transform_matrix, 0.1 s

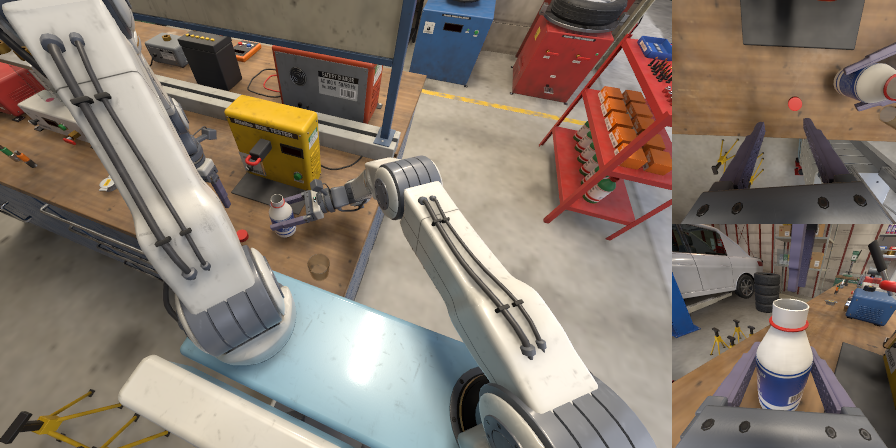R 571 346 94, -48 84 -26, 87 49 0, 64. L 518 480 164, 0 0 -100, 13 -99 0, 56. Camera 226 26 707, 52 20 -83, 36 -93 0
right matrix: -0.128 0.869 -0.478 0.571 0.225 0.494 0.840 0.346 0.966 0.000 -0.259 0.094; gripper: 0.064
left matrix: 0.991 0.133 0.001 0.518 0.133 -0.991 -0.002 0.480 0.001 0.002 -1.000 0.164; gripper: 0.056

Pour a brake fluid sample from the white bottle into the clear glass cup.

right matrix: -0.212 0.861 -0.463 0.567 0.178 0.500 0.848 0.314 0.961 0.098 -0.259 0.106; gripper: 0.058
left matrix: 0.991 0.133 0.002 0.518 0.133 -0.991 -0.001 0.480 0.002 0.002 -1.000 0.164
